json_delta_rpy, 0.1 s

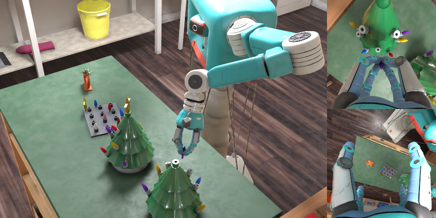R 339 -120 489, 0 0 -100, 1 100 0, 126, tips 0 -73 123, 72 0 123, 0 72 123, -72 0 123. L 311 573 162, 26 38 -89, 90 24 37, 7, tips 0 10 123, 10 0 123, 0 -10 122, -10 0 122. Base. Camera 534 1375 970, -15 -77 -62, -98 19 1

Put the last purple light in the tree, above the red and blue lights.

{"left": {"position": {"x": -0.2, "y": 3.4, "z": -5.1}, "rotation": {"roll": 0.2, "pitch": -0.1, "yaw": -0.1}, "grip": 0.00}}
